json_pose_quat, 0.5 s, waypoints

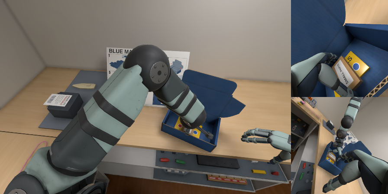R 443 -205 984, 7 25 -97, 25 93 26, 81, tips 12 -10 103, 18 89 104, 3 89 106, -11 90 102. L 525 9 843, -1 0 -100, -100 0 1, 81, tips 14 18 99, 18 -97 100, 3 -97 101, -10 -98 98. Base. Head 28 47. Camera 125 35 1414, 60 32 -73, 47 -88 0
{"right": {"position": [0.443, -0.205, 0.984], "rotation": [0.018, 0.129, 0.983, 0.128], "gripper": 0.081, "thumb": [0.012, -0.010, 0.103], "index": [0.018, 0.089, 0.104], "middle": [0.003, 0.089, 0.106], "ring": [-0.011, 0.090, 0.102]}, "left": {"position": [0.525, 0.009, 0.843], "rotation": [0.003, 0.708, -0.706, -0.003], "gripper": 0.081, "thumb": [0.014, 0.018, 0.099], "index": [0.018, -0.097, 0.100], "middle": [0.003, -0.097, 0.101], "ring": [-0.010, -0.098, 0.098]}, "base": [0.000, 0.000, 0.000], "head": [0.488, 0.820]}

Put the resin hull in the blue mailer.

{"right": {"position": [0.442, -0.205, 0.984], "thumb": [0.012, -0.010, 0.104], "index": [0.017, 0.089, 0.105], "middle": [0.003, 0.090, 0.106]}, "left": {"position": [0.523, 0.010, 0.917], "thumb": [0.013, 0.018, 0.099], "index": [0.018, -0.098, 0.099], "middle": [0.004, -0.098, 0.101]}}
